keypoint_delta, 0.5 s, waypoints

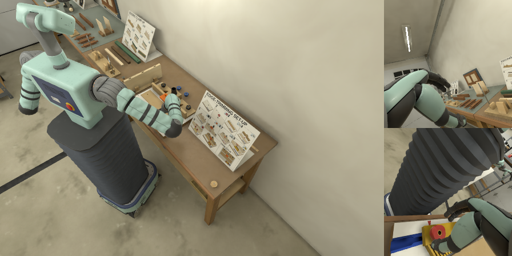R -208 1086 882, 2 100 -2, -99 2 12, 48, tips 13 9 104, 20 69 105, 6 70 105. L -984 930 1305, 25 61 75, 26 71 -66, 60, tips 12 -3 104, 18 -76 105, 4 -76 105. Base. Camera 1182, 0 80 61, 100 0 0

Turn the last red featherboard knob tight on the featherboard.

R502514506500503518490499487t500500500i500500500m500501500 L500499500501504496498498502t500500500i500499500m500499500 B500499500
